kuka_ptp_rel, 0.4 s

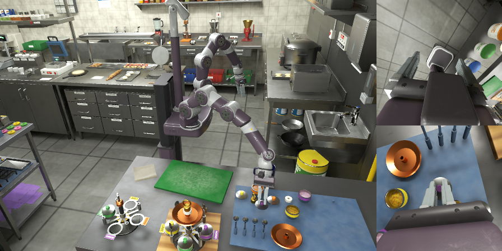R joints 27 47 48 41 -53 40 -73, 484 -540 78, -3 -57 -82, -100 5 -1, 16. L joints 46 3 30 111 21 35 -43, 318 387 233, 18 -10 -98, 32 -93 16, 94. Torso joints 824. Base. Camera 404 -1511 1041, -23 84 -50, 97 24 -5

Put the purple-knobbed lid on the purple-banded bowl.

R: PTP_REL {A1 -4.79, A2 -1.80, A3 -1.86, A4 2.45, A5 -0.92, A6 -5.19, A7 -9.02}
R: GRIP(0.2)
L: PTP_REL {A1 0.03, A2 -0.05, A3 0.01, A4 0.05, A5 0.02, A6 -0.01, A7 -0.04}
